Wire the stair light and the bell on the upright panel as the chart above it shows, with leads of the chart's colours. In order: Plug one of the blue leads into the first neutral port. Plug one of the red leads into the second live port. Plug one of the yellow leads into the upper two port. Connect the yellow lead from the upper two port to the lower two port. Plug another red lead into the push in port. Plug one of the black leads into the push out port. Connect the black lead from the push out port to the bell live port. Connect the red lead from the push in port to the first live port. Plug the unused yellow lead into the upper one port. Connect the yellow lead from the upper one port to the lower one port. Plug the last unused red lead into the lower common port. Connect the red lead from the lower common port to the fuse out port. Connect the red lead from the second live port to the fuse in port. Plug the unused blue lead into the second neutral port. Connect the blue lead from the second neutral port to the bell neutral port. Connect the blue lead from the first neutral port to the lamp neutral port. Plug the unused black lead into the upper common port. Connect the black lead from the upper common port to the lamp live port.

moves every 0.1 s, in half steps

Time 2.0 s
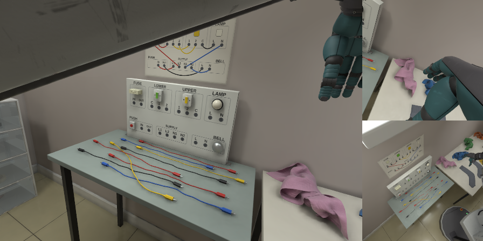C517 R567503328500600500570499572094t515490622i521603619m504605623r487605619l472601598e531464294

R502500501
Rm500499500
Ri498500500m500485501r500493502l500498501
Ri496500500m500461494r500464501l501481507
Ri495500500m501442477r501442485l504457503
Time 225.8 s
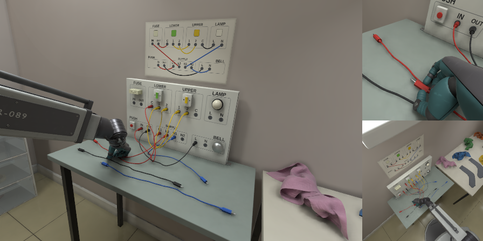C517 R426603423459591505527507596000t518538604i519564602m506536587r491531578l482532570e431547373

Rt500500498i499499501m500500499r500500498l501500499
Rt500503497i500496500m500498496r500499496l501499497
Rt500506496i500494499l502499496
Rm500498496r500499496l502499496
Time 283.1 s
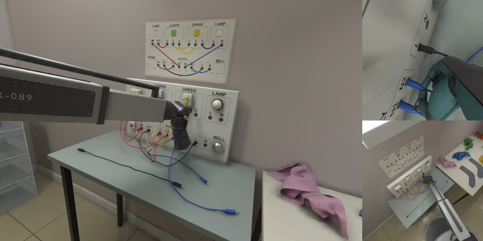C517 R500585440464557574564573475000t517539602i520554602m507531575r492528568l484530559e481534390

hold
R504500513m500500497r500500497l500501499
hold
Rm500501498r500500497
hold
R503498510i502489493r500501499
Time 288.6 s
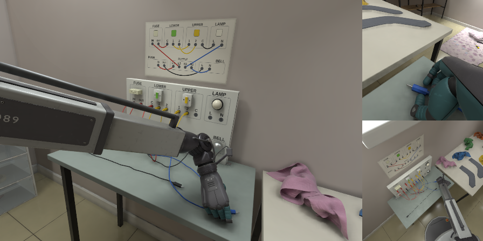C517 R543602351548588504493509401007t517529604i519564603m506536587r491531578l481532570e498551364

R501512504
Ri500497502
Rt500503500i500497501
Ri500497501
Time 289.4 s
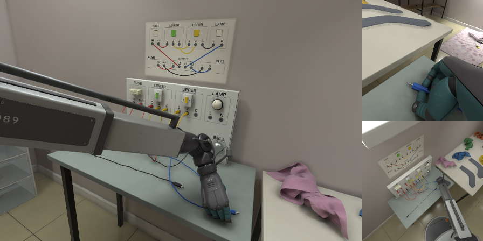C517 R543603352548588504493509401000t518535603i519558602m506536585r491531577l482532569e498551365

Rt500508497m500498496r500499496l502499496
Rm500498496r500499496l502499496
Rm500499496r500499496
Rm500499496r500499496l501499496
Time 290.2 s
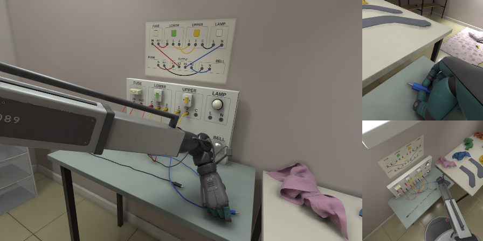C517 R543602352548588505493509401000t518536604i519558603m507532575r492529569l484530559e498550364

R502474501t500503498i501495498m500499496r500499496l500501499
R501464504501498502500t500502498i501496498m500500497r500500497
R499450511507492504500m500501499r500501498l500501501
R497442520514486506500m500501501
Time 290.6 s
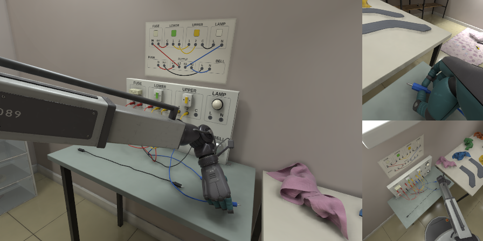C517 R543594353546588508495511401000t518536604i519559604m507532572r492528567l483531558e497543364

R494442529519480509500i501495497
R490446536522476512500r500501498
R487454543523474514500
R487462548522472512500
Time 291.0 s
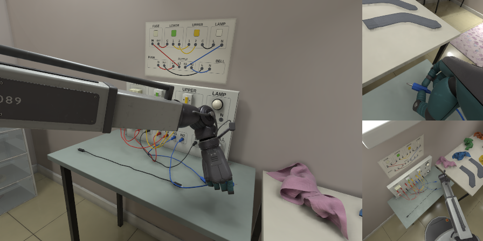C517 R540582361536589528510526404000t518536604i519559604m507533573r492529566l483531558e495528361

R485470550524474512500t500503498i501494497m500500499r500500497l501500500
R485478550525474514500t500504497i501493496m500500498
R486484552525474514500t500505497i501492496l501500499
R484490552524474512500t500506496i501492495m500500498
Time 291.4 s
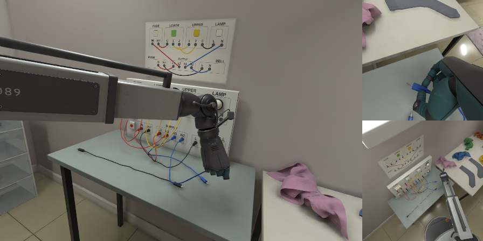C517 R536576373519585549525544414000t518536604i519558604m507533571r492529565l483531557e495521359

R484494554524474512500t501506496
R486496554525474514500i502492495r499500498
R486500554523474514500
R487504556523474514500
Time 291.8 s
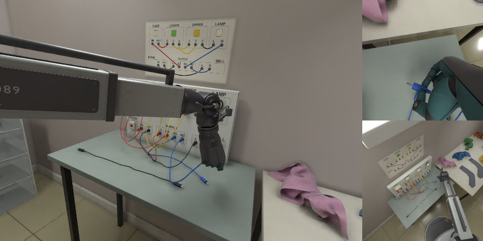C517 R532575385501576565536561429000t518536604i520558603m507533570r492529565l483531557e497520359

R489506557525474514500
R489510555525474514500
R489514557525474514500
R492516559524474512500
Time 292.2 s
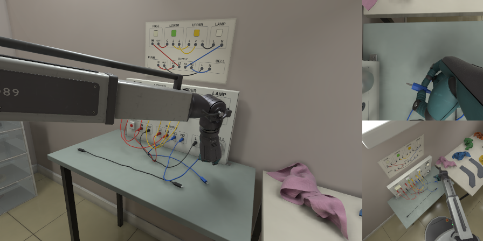C517 R528576398480562575541575449000t518536604i520558603m507533570r492529565l483531557e502523361

R494518558524474512500
R496520557525474514500
R498522559523474514500
R499524556520476513500
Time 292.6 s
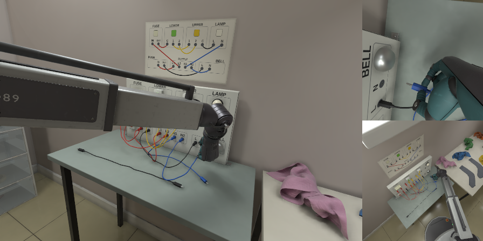C517 R526579411459546579542586471000t518536604i520558603m507533570r492529565l483531557e510530365

R503524553517482510500
R505520548512488507500
R509516539
R508512529t500505497i500493496r500500498
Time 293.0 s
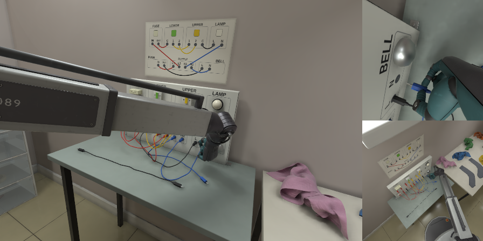C517 R526583422449537578539590483000t518536604i520558603m507533570r492529565l483531557e517537372

R504506515t500502499i500495498
Rt500501499i500496498m500500501r500500499l500500502
Rm500500502
Rm500500503r500501500l500500503
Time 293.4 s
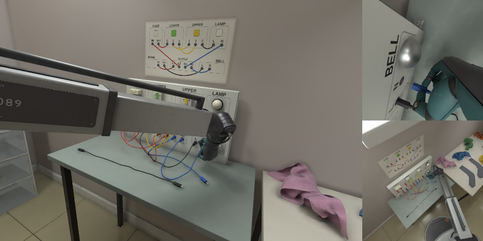C517 R527584424450537578539590483000t518536604i519559604m507533571r492529565l483531557e518537374

Rl501500503
R504500505499500502500
R507500509497502503500
R507500509
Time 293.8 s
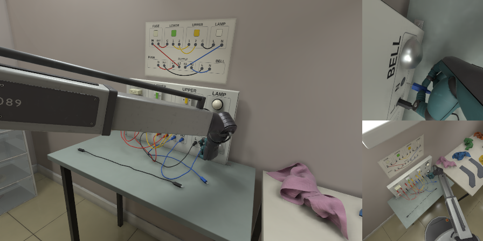C517 R528584425450537578538591482000t518536604i519559604m507533573r492530566l483531559e519537375

R505500509498500501500
R505500509
R504500507
R504500505i501495497m500500501r499500500
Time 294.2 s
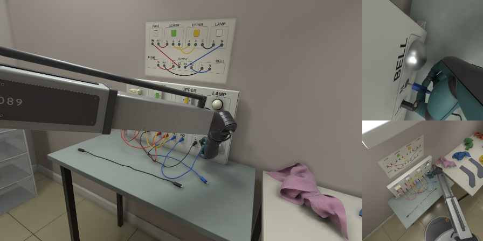C517 R528584427449537578538591481000t518536604i519559604m507533573r492530566l483531559e520537377

hold
hold
R502500499
R504498501t501504498i502493496
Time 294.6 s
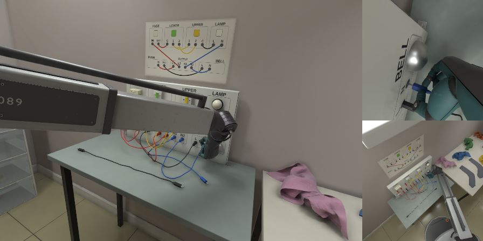C517 R529584427450537578538591481000t518536604i519558604m507532574r492530567l483531559e520537377

R506498507t501506497i502491495m500500499r500500497l501500500
R508500512t500508496m500500498l501500499
Rt500510494i501490494m500500497
Rt501512493i501489493r500500497l501500499
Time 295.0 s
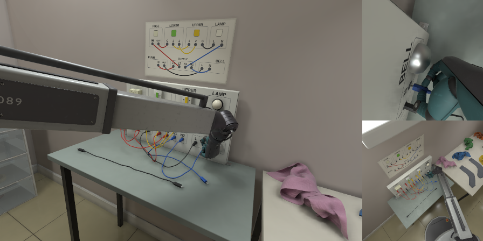C517 R530583428450537578538591481000t517536604i519558603m507532572r492529565l483531558e521537378

Rt502513492i502487492
Rt502515491i502486491m500500499
Rt503516489i500485490
Rt503517489i501484490
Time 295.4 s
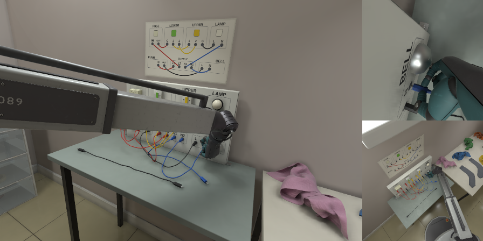C517 R530583428450537578538591481000t516536604i520557602m507532570r492529564l483531557e521537379

R501500504t503516490i502485491r499500499l500500501
Rt502510493i501491495m500501506r499500503l500501503
R502500506t502502498i500501500m500502513r499501510l501499507
R501500504t501497500i499505502m499503514r499501508l500501511
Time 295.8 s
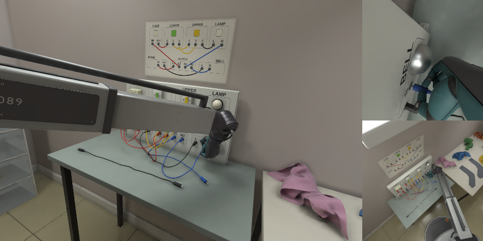C517 R530583428450537578538591481000t516537604i519558603m507533575r492529568l482531560e521537379

R498500501i499505502m499503510r500501505
R495502497t500496501i499504502m499502506r500501503l500502506
R494504493t500498500r500501503l500501505
R490506488i500500499m500501502l500501502
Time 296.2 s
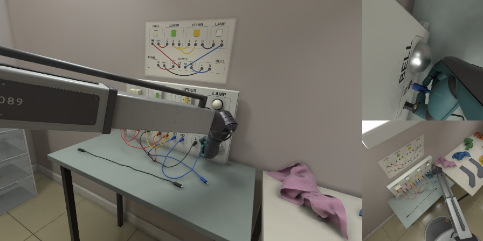C517 R529584428450537578538591481002t517533605i518563605m506536586r492531576l482532569e520537378

R490506486t500504499i500497499r500500502l500501502
R490504488t500505500i501495499
R494502493r500500501
Ri501496499
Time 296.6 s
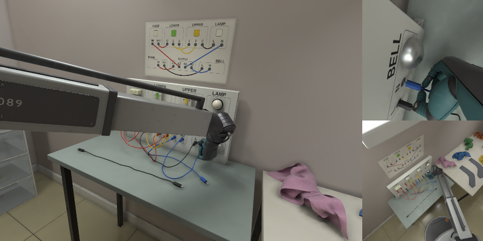C517 R527585425450537578538591481000t517537604i519559604m506536587r492531578l481532570e518538376

Ri500495499
Rt500502500i500495499
R502500501t500499500i500499500
Rt501504497i501496497m500499499r500500499l501500499
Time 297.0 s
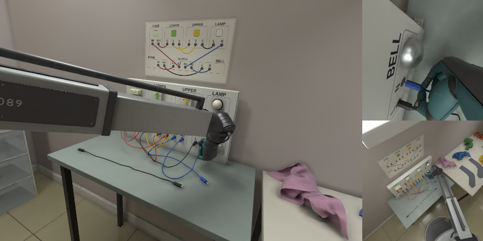C517 R527585425450537578538591481000t517538605i519556604m506536587r492531578l481532570e518538376

Rt501509494i502491494m500498496r500499496l501499497
Rt502513491i503488491l502499496
R502500501t502513492m500498496r500499496
R504498505m500498496r500499496l502500496
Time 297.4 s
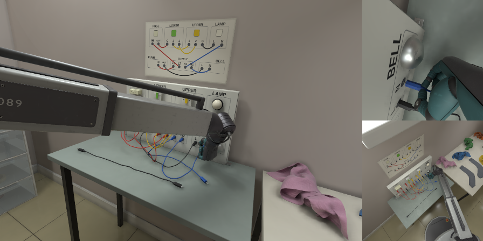C517 R527585425450537578538591481000t517539603i520554602m506535583r492530575l483531567e518538376

R503496510t502512493m500498496r500499496l501499496
R504496513m500499496r500499496
R504496515m501499496r500499496l501499496
R505498517m501499496r500499496l501500496
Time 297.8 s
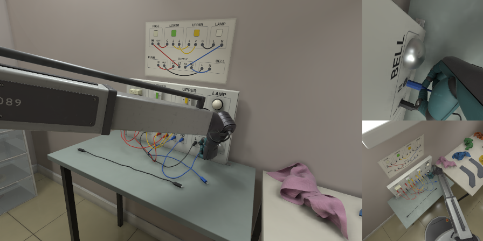C517 R527584426450537578538591481000t517540602i520554602m506533579r492529571l483530562e519537377

R506500519m500499496r500499496
R506500519m500499496r500499496l500500498
R506500519m500499496r500500496l500500498
hold
